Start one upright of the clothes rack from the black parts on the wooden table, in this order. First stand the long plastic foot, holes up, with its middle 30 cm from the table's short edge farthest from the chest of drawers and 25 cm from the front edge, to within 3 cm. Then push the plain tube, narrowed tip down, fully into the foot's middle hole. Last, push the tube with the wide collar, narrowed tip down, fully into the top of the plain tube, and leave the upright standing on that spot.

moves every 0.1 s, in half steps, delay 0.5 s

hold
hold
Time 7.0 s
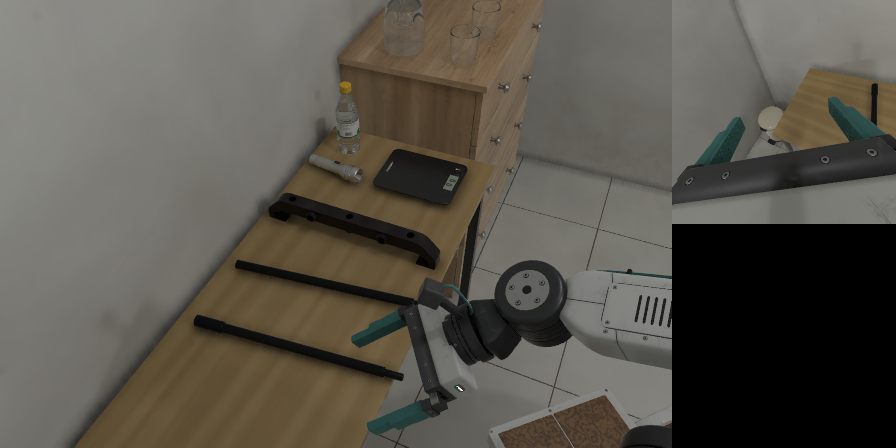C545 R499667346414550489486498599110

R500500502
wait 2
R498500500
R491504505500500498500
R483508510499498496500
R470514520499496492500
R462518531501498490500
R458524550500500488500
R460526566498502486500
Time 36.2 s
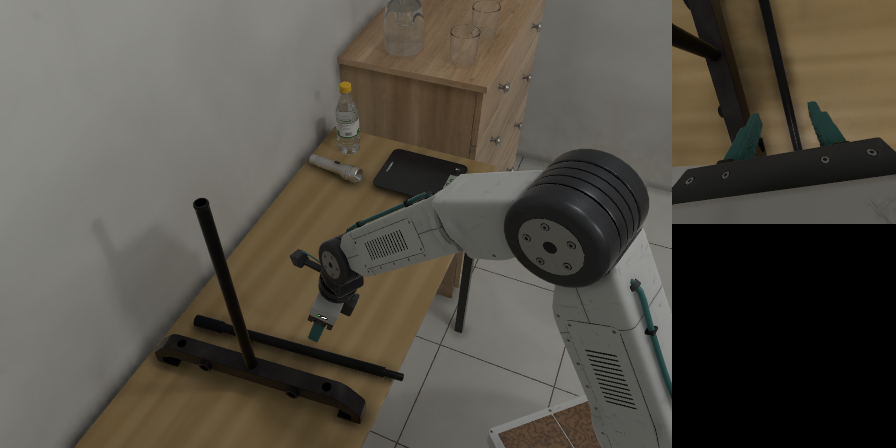C545 R478738419471595511534500594061

R481562506
R473580509500500500489
R471588510500498500500
R475582509
R481570508
R485554506
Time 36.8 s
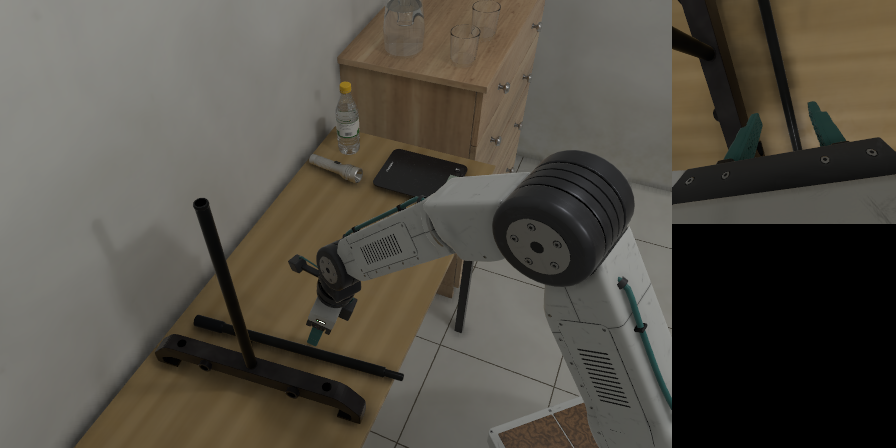C545 R476746420471595511534500594061

R489532505
R494518503
R498508500
hold
hold
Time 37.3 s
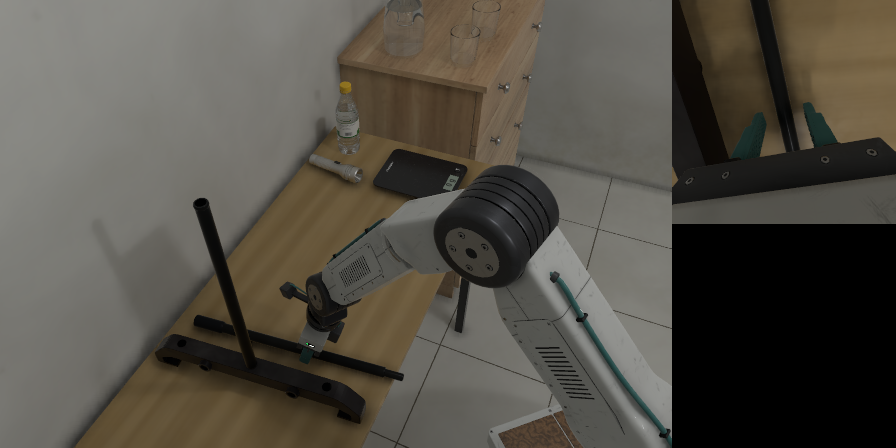C545 R470765422471595510533500594050

R500500500500500500460
R500500500500500500460
R500500500500500500460
hold
R500500500500500500460
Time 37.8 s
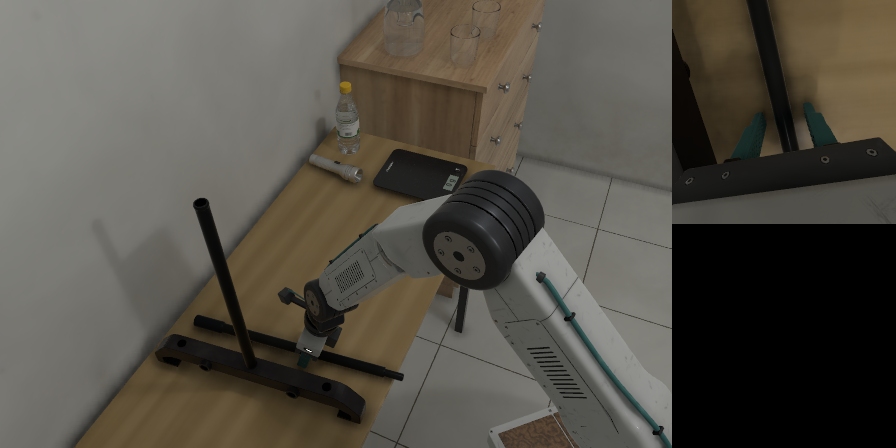C545 R468769422471595510533500594050

R500500500500500500479
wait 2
R502492500
R504480499
R504464498500500502500
R503448496501500504500
R501428494501498508500
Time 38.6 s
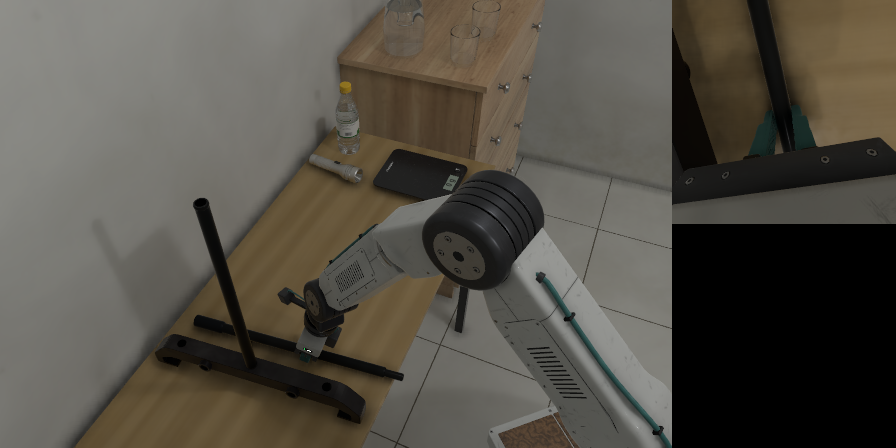C545 R468769422471595510533500594021

R497412492502498512500
R491400491502496518500
R485396492503496524500
R483392492504496528500
R483390490504494530500
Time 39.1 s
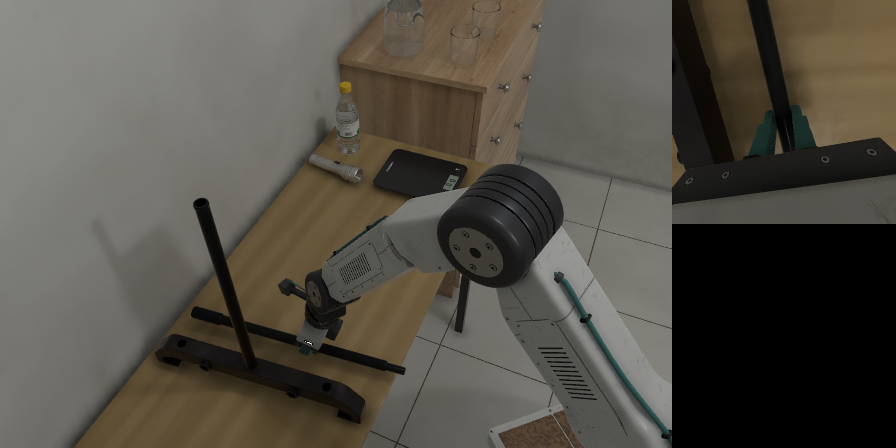C545 R469757421468594511533500595021

R485388490506494530500
R486390488506494530500
R490388487504494530500
R493386489504494532500
R497386488504494532500
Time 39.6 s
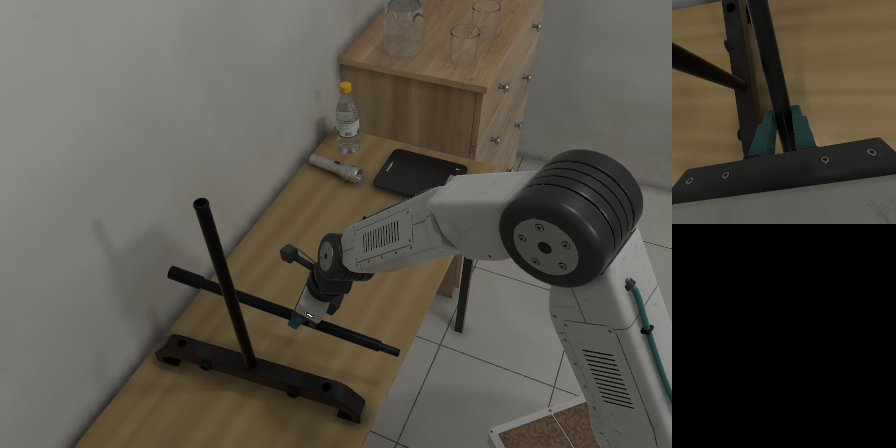C545 R466731419450586512529504596021

R498388488504494532500
R502386488504494532500
R504386487504494534500
R508386487506494533500
R512390486506494533500
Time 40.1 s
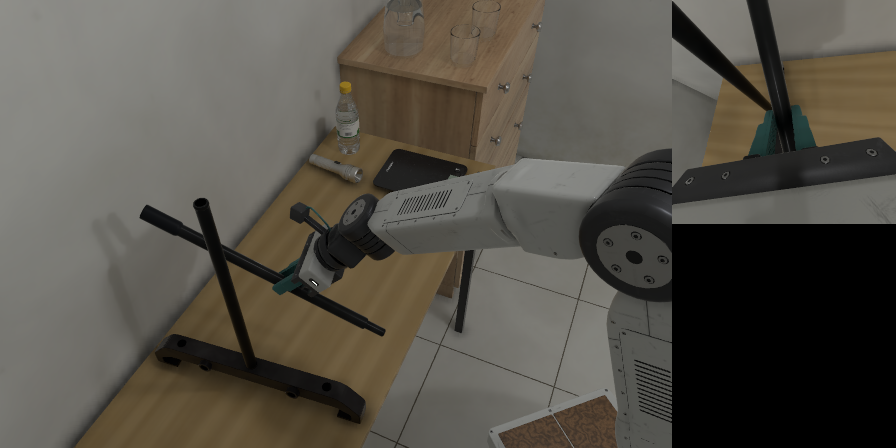C545 R463697416425565512521507597021

R516388486505492536500
R518390486505492536500
R521392487507494535500
R523394487507494537500
R527398487505492538500
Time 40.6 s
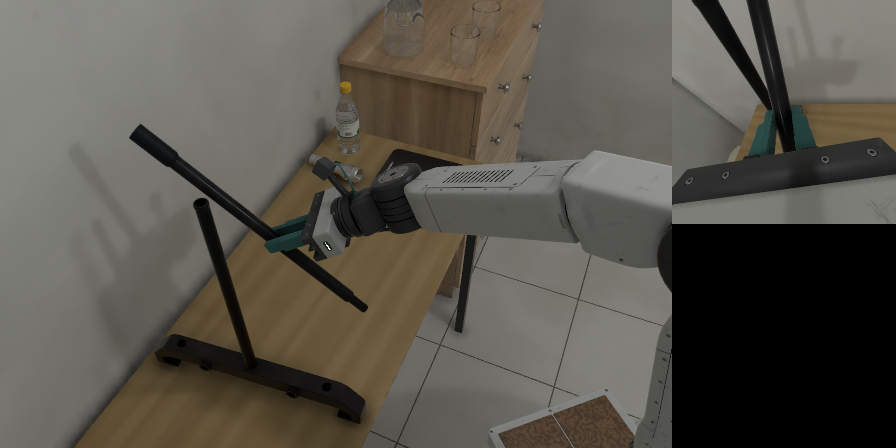C545 R465665412408538510514507599021

R529402486505492536500
R527406489505494536500
R525408489504494534500
R515408490504494530500
R505408493505496524500
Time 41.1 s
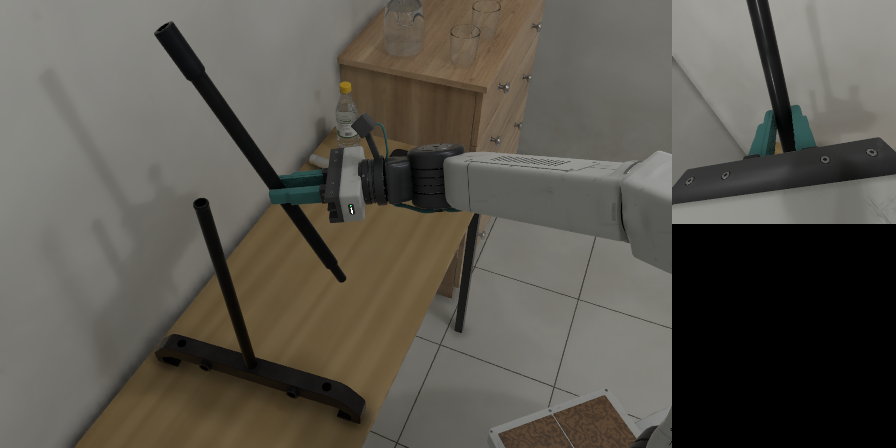C545 R471635408400503504504505600021

R490406497504498516500
R477404497501498510500
R464408499
R454416500
R440432502
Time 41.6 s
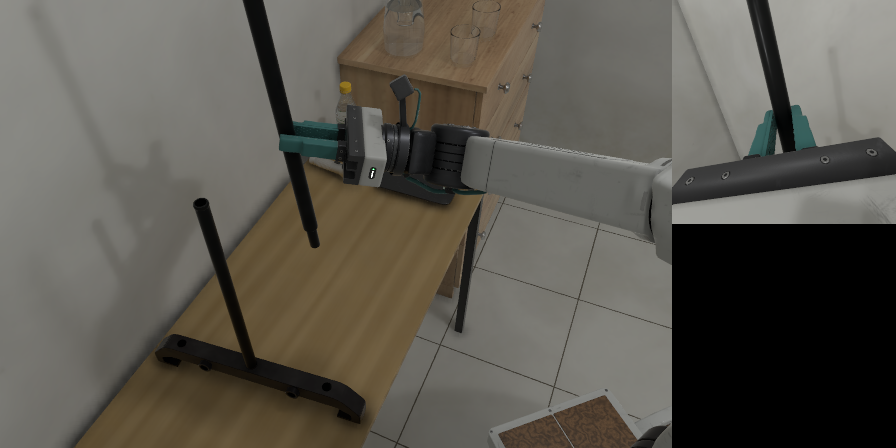C545 R476610405403475499498501600021

R428450501
R420474502
R420492502
R426510501
R442518501
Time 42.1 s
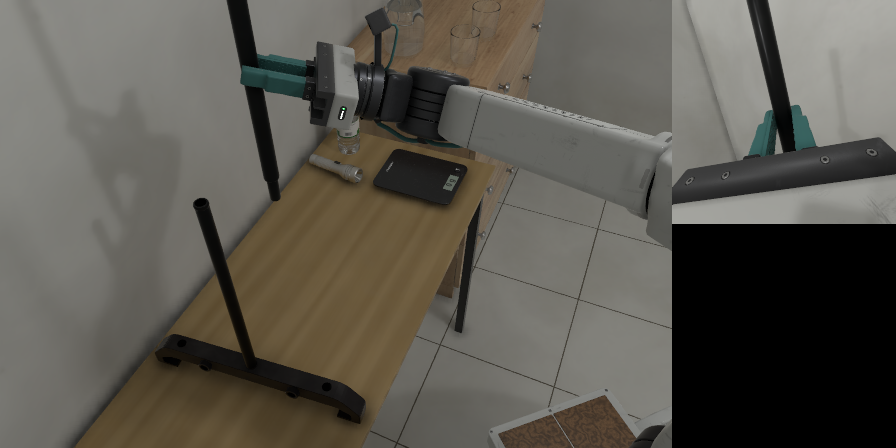C545 R466587405404471497497500600021

R464522501
R480520501
R492516499
R498512500
hold
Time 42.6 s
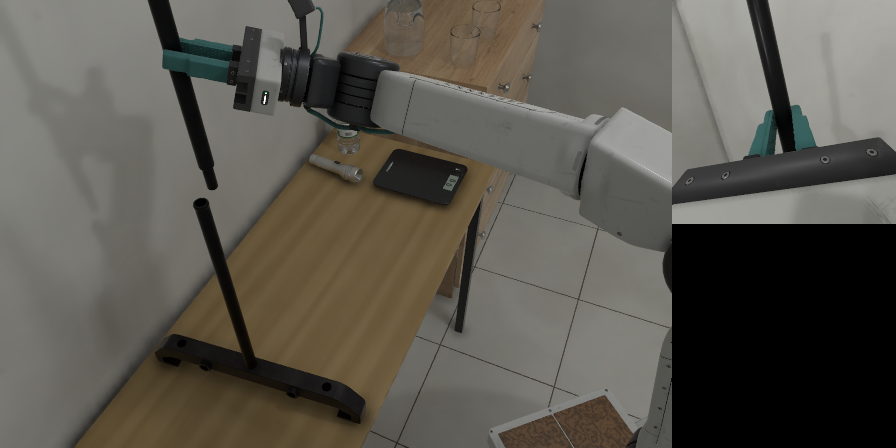C545 R445583405404471497497500600021

hold
hold
R500502500
R500504500
R498508500
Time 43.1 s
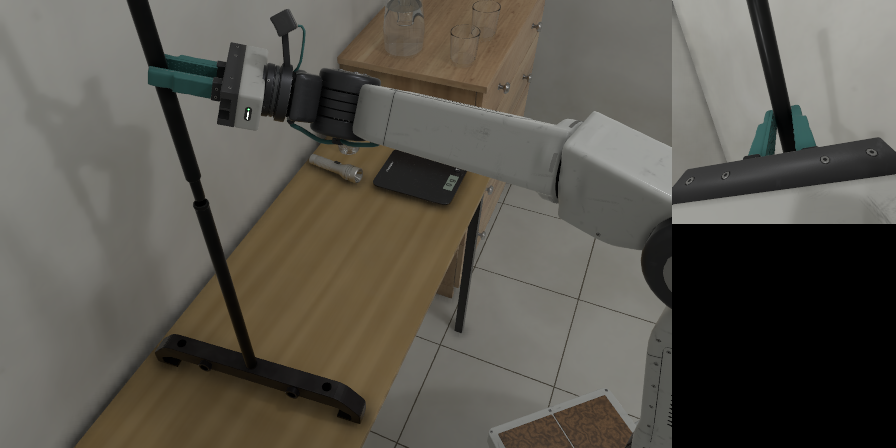C545 R441588406404471498497500600021

R498510500
R500512500
R500512500
R500508500
R500506500
hold
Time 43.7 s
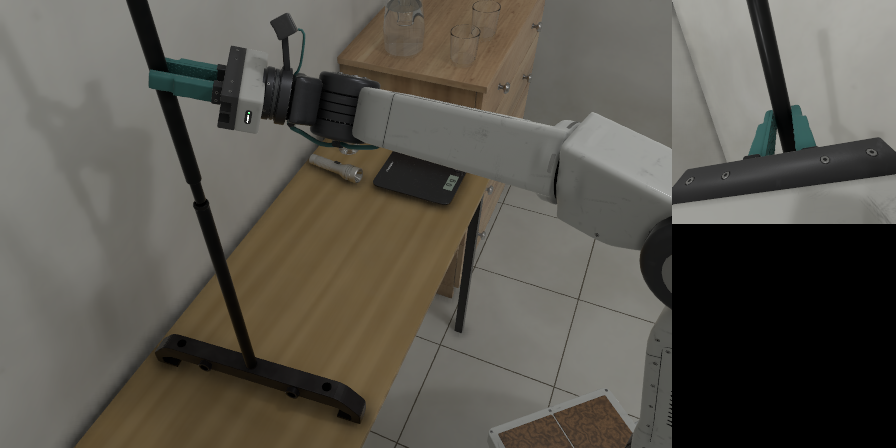C545 R441590406404471498498500600021

hold
hold
R500512500
R500524500
R500530500
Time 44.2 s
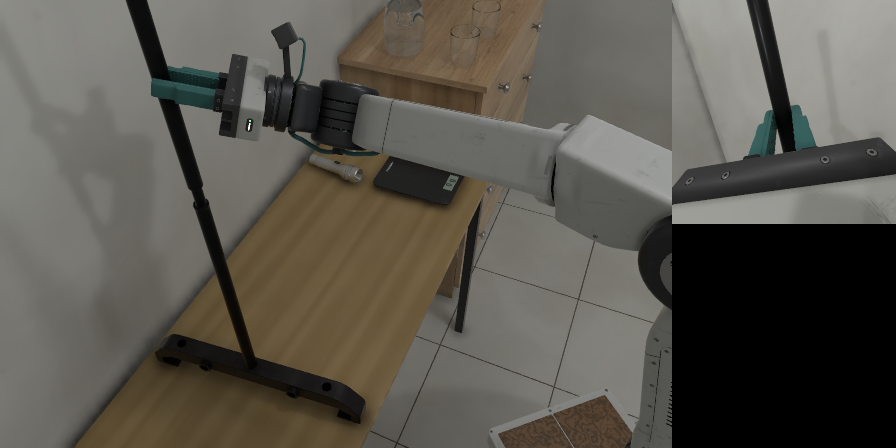C545 R441592406404471498498500600021

R500532500
R500530500
R500522500500500498500
R500520500
R498524500499500494500
R496522502
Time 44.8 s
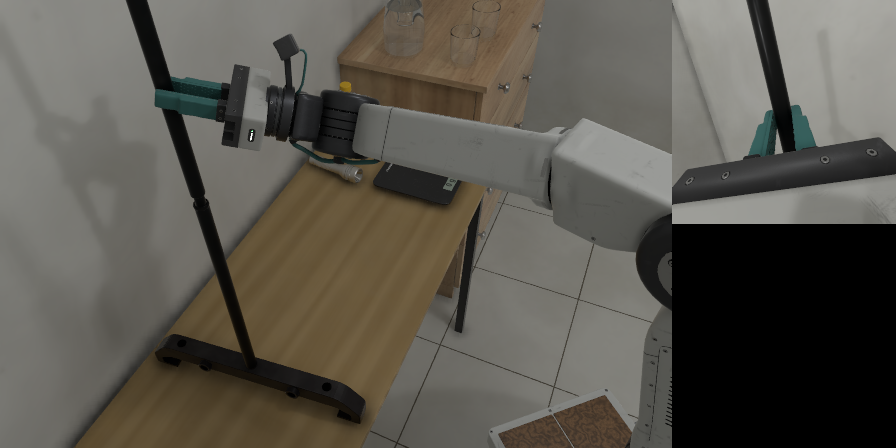C545 R441597406404470498498500600021

R496520502
R498512502499500496500
R498504502500500498500
R498498502
R500494502
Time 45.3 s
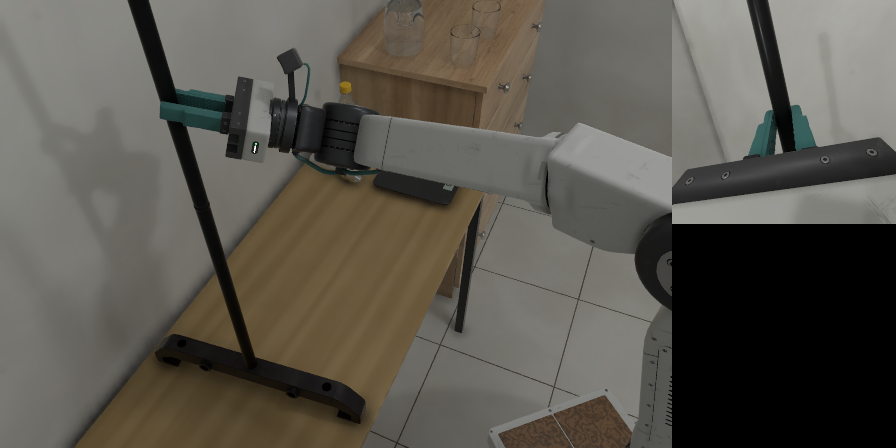C545 R441600405405470497497500600021

R502492500
hold
hold
hold
R500500500
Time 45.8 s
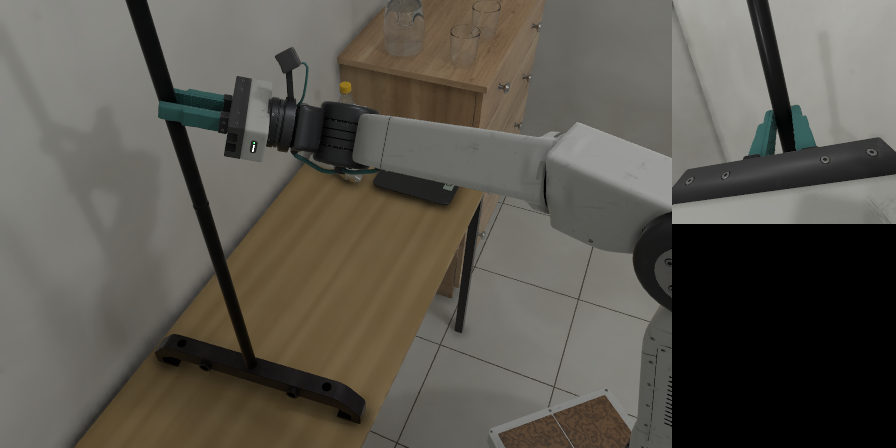C545 R441600406405470498497500600021

R500502500500500502500
R500504500
R500504500
R500504500
hold
hold
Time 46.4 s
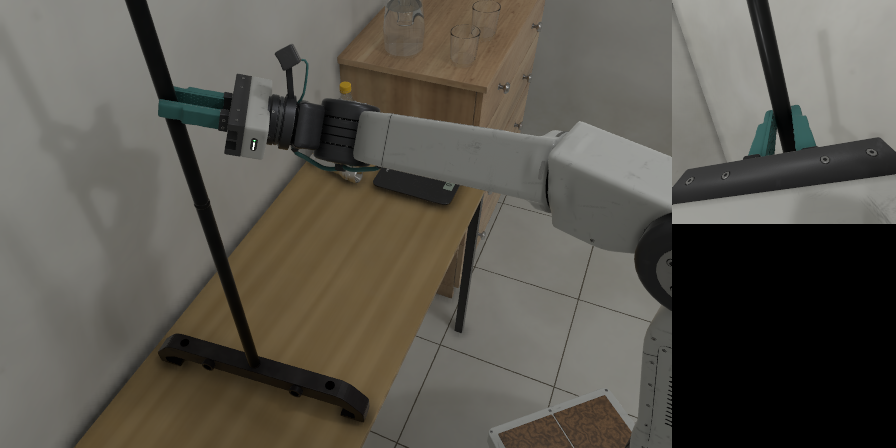C545 R441599406404471498497500600021

R500504500498500500540
R500504500498500500540
R498504500500500500540
R498504500500500500540
R500504500500500500540
R502502500500500500515
hold
R500500500
hold
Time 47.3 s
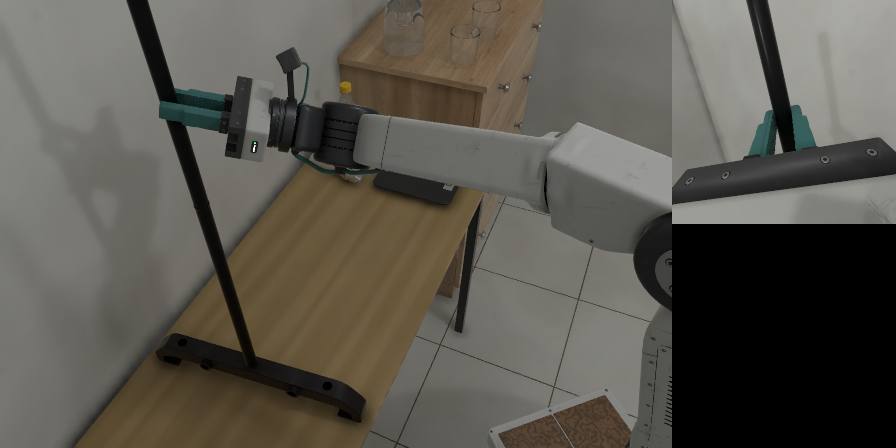C545 R441600406405470498498500600036

hold
R506500501
R516504500
R534508500500500500515
R555512501
R575514503500500500529
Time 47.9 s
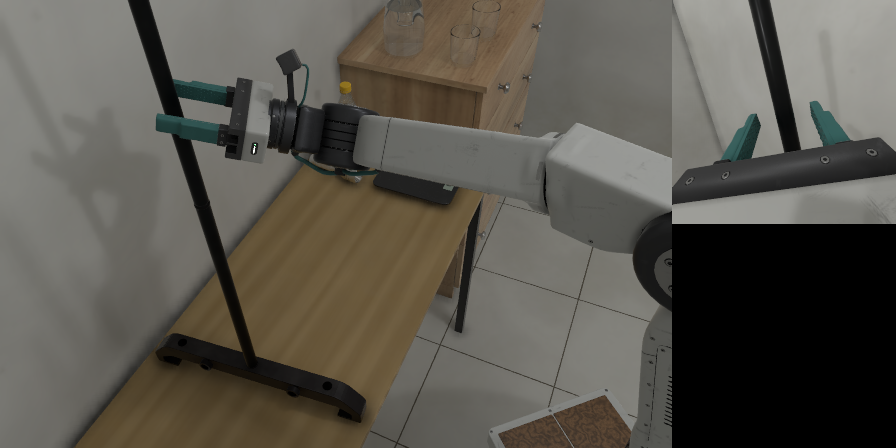C545 R441600406405470498498500600066

R589520503
R589520501500500500526
R579518502
R563514502
R542510501
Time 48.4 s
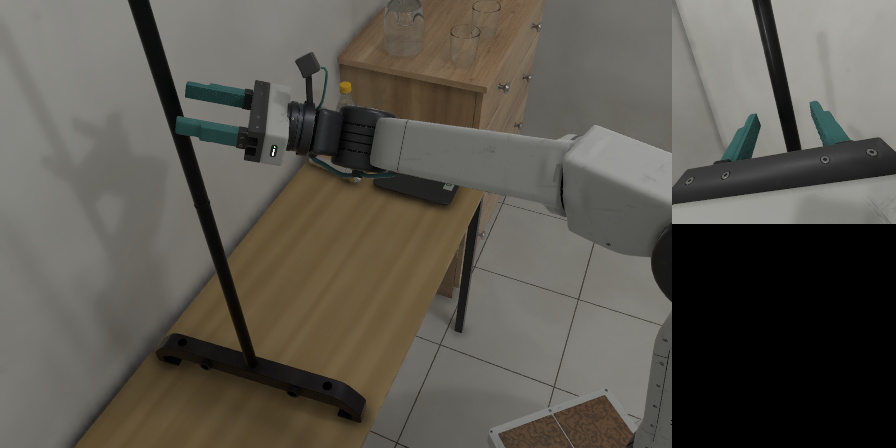C545 R449602406405470498498500600066

R522506501
hold
hold
hold
hold
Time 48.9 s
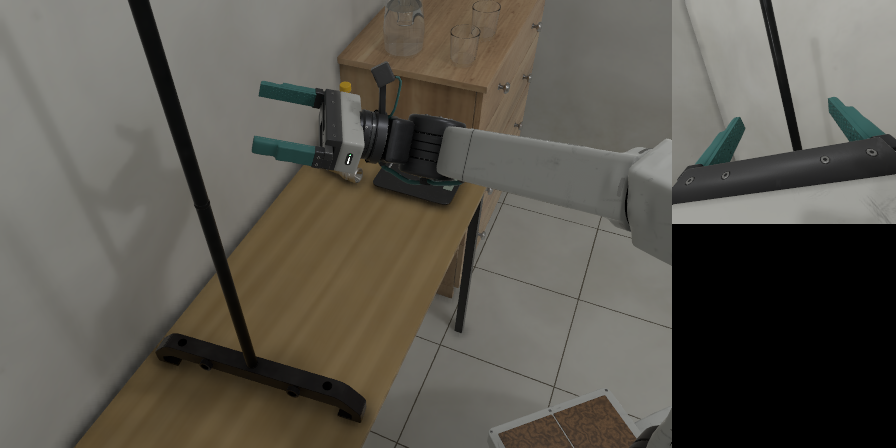C545 R472607406405470498498500600110

hold
hold
hold
hold
hold
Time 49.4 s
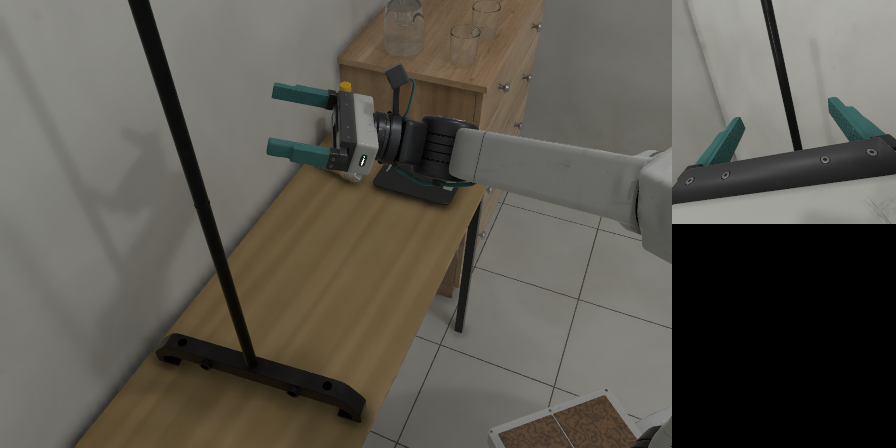C545 R473608407405470498498500600110

hold
hold
hold
hold
hold
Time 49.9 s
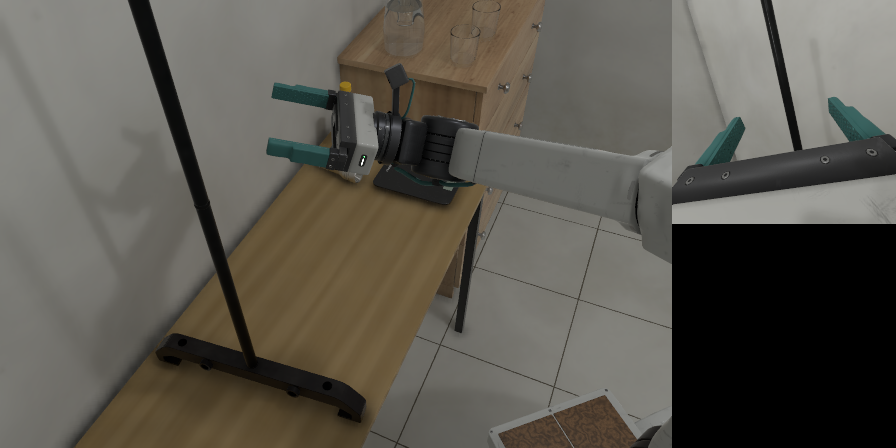C545 R473608407405470498498500600110

done
